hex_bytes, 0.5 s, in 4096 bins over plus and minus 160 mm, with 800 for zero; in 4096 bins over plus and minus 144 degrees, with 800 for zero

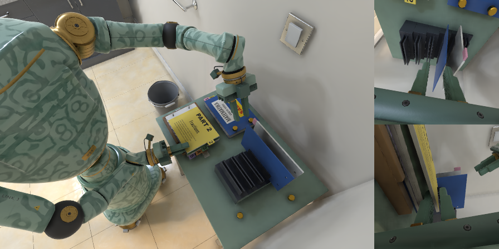R -62 692 327, 96 -2 26, -5 -100 9, 13. L 130 528 355, 21 87 -45, 90 0 44, 26. Base. Camera 750, -7 85 53, 100 8 0

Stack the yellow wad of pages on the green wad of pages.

6217CF873800800800E30498AA09FD7F37EC7EEC46800800800
